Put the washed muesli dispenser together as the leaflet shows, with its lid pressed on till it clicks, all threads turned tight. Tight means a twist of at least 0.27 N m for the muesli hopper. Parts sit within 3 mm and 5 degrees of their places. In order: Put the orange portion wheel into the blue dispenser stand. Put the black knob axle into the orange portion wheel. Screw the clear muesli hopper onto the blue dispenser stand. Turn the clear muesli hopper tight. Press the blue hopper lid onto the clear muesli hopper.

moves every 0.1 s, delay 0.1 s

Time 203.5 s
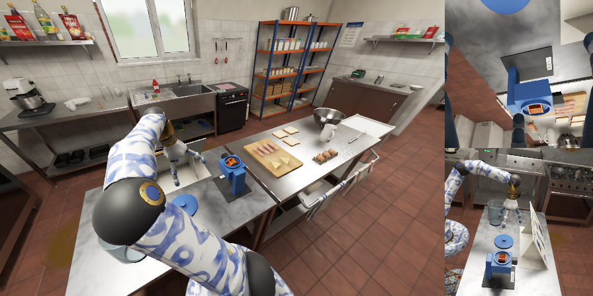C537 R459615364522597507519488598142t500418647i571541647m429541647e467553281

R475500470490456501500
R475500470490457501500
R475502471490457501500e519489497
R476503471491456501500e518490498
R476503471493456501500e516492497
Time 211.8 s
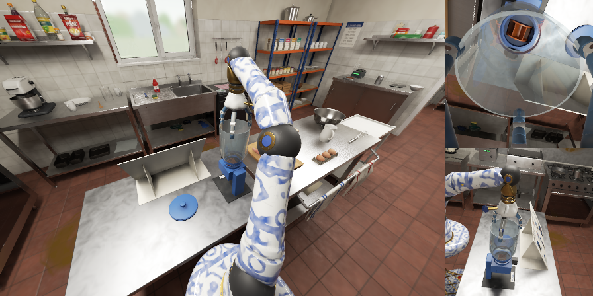C537 R513581392500600500405500468128t500428648i563536648m438536648e534550320

hold
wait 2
R500500500
R499502500
R499504500
R499504501
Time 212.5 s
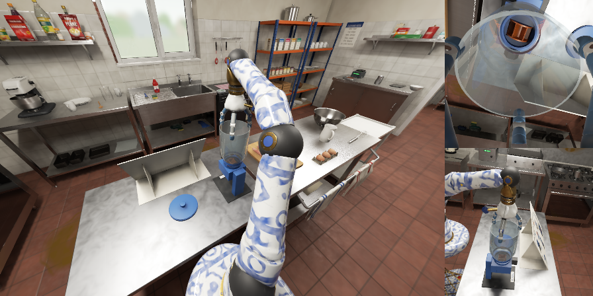C537 R513582392500600500405500468128t500428648i563536648m438536648e534550320

R499504501
R499505500
R499504500
R500504500i461479501m538481501
R500505500
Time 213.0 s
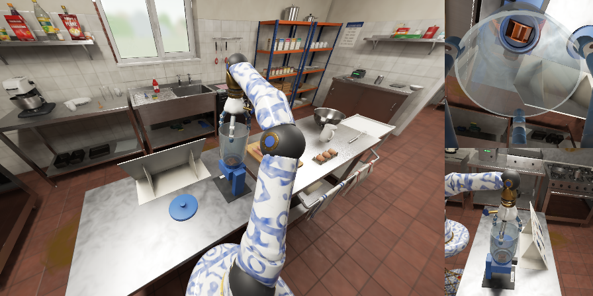C537 R512584393500600500405500468128t500428648i563536648m438536648e534550319

R500504499
R500504499
R500499500
hold
hold
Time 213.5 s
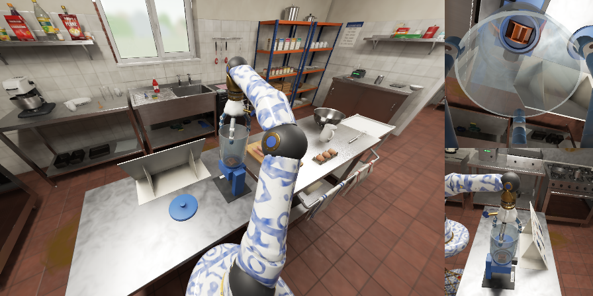C537 R513587393500600499405500468128t500428648i563536648m438536648e535549319

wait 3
R499499499i460480501m537480501
R499500499500506500500
R500501500500514500500
R500501500500527500500
R500501500500542500500
